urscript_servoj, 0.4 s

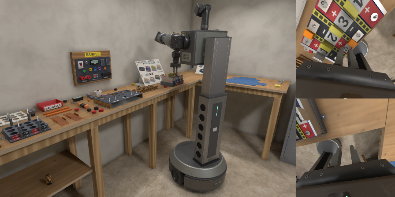R joints 106 38 -118 109 -69 6 -44, 501 -290 1033, 0 0 -100, 38 -92 0, 27. L joints 98 -7 -114 89 -65 8 -36, 470 -31 983, 0 0 -100, -67 -74 0, 14. Torso joints 838. Base. Camera -1140 1154 1321, 84 -44 -30, -46 -89 0
servoj([1.8531, 0.6707, -2.0598, 1.8963, -1.2072, 0.1122, -0.7702]) # right
rq_move(193) # right
servoj([1.7019, -0.1258, -1.9863, 1.5563, -1.1398, 0.1370, -0.6211]) # left
rq_move(222) # left
set_torso([0.838])
set_base([0.000, 0.000, 0.0000])

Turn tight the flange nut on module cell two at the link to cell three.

servoj([1.8572, 0.6703, -2.0585, 1.8981, -1.2102, 0.1158, -0.7682]) # right
servoj([1.6550, -0.1071, -1.9040, 1.5395, -1.2303, 0.0974, 0.3794]) # left
set_torso([0.836])
set_base([0.000, 0.000, 0.0001])
